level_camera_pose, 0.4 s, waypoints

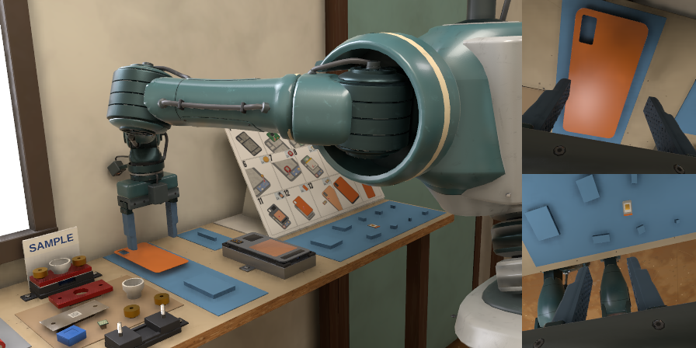R 233 274 1134, 1 100 0, 72 0 69, 40. L -228 370 1051, 1 100 0, 72 0 69, 82. Base. Camera 415, -1 23 97, 100 4 0
R558569534501600500572500569040 L443593513501600500572500569082 B500500500

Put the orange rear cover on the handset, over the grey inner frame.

L438597514500600500573500569082
